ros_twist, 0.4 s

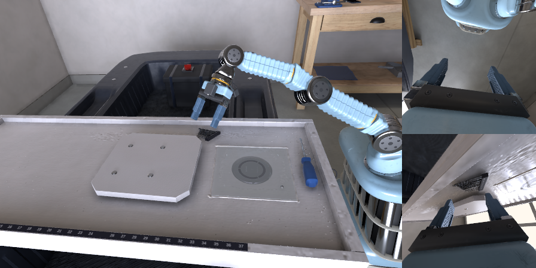R 216 -868 832, 57 -37 -74, 54 84 -1, 73. L 311 -32 961, 0 0 -100, 0 100 0, 94. Camera 925 -758 1298, -80 -14 -59, -13 99 -7

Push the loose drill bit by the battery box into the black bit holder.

right_twist: {linear: {x: 0.002, y: 0.006, z: -0.037}, angular: {x: 0.01, y: 0.01, z: 0.15}}
right_gripper: {position: 0.092}
left_twist: {linear: {x: 0.000, y: 0.000, z: 0.000}, angular: {x: 0.00, y: 0.00, z: 0.00}}
left_gripper: {position: 0.094}
